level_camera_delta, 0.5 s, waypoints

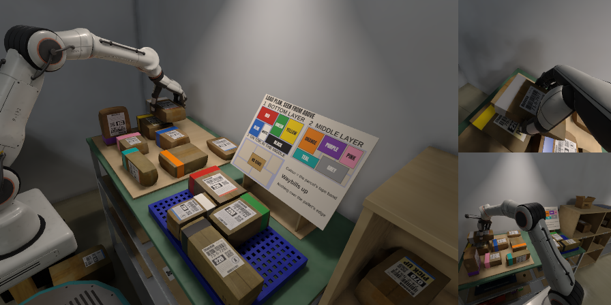R -284 464 1196, -18 97 15, 70 2 72, 108, tips 23 2 177, 29 131 178, 5 131 178, -18 129 172, -39 133 153. Base. Camera 625, 4 51 86, 100 -8 0

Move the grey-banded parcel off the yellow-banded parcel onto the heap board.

R619521512499507499485t498518500i500491501m500497500r500498500l501499500 B500500500
